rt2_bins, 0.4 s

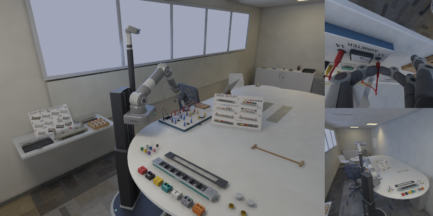R 382 608 57, 64 -9 -77, 16 99 2, 4, tips 0 -16 159, 30 95 177, 0 11 161, -30 95 177. Base. Camera 686 -1408 798, -27 90 -35, 96 28 -2

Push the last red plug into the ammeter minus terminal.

0 126 128 127 128 128 128 255 128 128 128 128 128 128 128 128 128 128 128 128 128 128 128
